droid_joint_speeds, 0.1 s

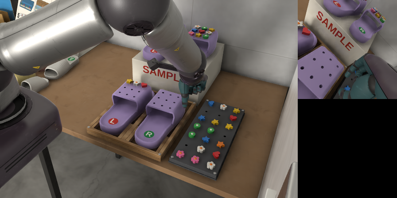R joints 78 63 48 100 -24 13 -48, 499 -264 89, 3 1 -100, 97 23 3, 16, tips 15 25 124, 15 69 126, 6 44 74, -10 40 66, -22 39 59. Torso joints 748. Base. Camera -233 -516 656, 71 37 -59, 46 -89 0

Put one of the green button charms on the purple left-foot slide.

[0.06, 0.42, -0.05, -0.38, -0.05, 0.07, -0.24, 0.83, 0.000, 0.000, 0.000, 0.000, 0.000, 0.000, 0.000, 0.000, 0.000, 0.000, 0.000, 0.000, 0.000, 0.000, 0.000, 0.001, 0.000, 0.000, 0.00]
